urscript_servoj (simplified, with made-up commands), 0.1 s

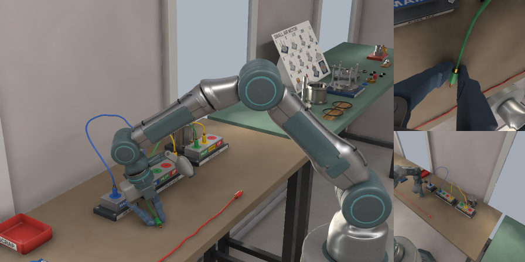R joints -9 37 86 -9 74 -112, 568 53 862, -27 -20 -94, -77 -54 33, 16. Torso joints 46. Camera 169 1268 1664, 21 -90 -39, -97 -23 0
servoj([-0.1656, 0.6484, 1.5059, -0.1546, 1.2938, -1.9490])
rq_move(210)
set_torso([0.046])

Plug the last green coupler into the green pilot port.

servoj([-0.1683, 0.6584, 1.5055, -0.1624, 1.2956, -1.9418])
rq_move(224)
